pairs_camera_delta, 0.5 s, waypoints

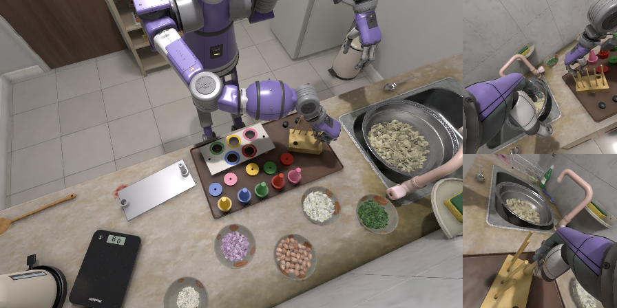R 325 -61 859, 2 43 90, 96 24 -13, 9, tips 15 34 124, 25 57 125, 7 57 125, -10 42 57. L 414 -329 806, 2 44 90, -40 -82 40, 60, tips 15 -9 124, 24 -85 126, 6 -85 125, -10 -40 66. Base. Camera 855, -2 -44 -90

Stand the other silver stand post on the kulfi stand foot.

R: position x=-45 y=-7 z=-47 rotation rx=+0.1 ry=+0.0 rz=+0.0 grip=-9 thumb thumb_x=+2 thumb_y=+19 thumb_z=-7 index index_x=-3 index_y=-10 index_z=-4 middle middle_x=-1 middle_y=-9 middle_z=-5 ring ring_x=+0 ring_y=+0 ring_z=-1 | L: position x=+0 y=+0 z=+0 rotation rx=-0.2 ry=-0.5 rz=+0.1 grip=-1 thumb thumb_x=+0 thumb_y=+0 thumb_z=+0 index index_x=+0 index_y=+1 index_z=+0 middle middle_x=+1 middle_y=+0 middle_z=+0 ring ring_x=+0 ring_y=+1 ring_z=+0 | base forward=+0 left=-1 turn_left=+0.0
